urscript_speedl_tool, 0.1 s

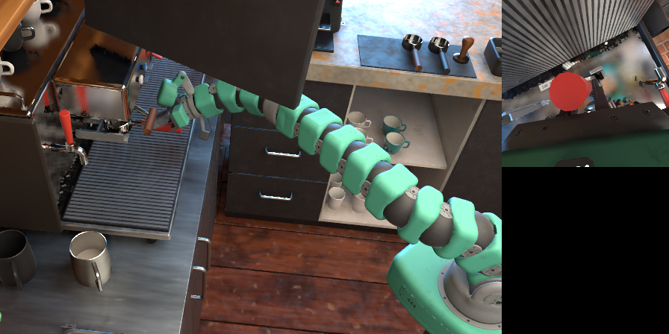R -196 998 1122, -88 48 -5, -7 -23 -97, 25. Camera 1128, 6 71 70, 100 -8 0

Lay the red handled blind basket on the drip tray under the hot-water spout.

speedl(in_tool([0.004, 0.006, -0.087, 0.00, 0.00, 0.00]), a=5)
rq_move(255)
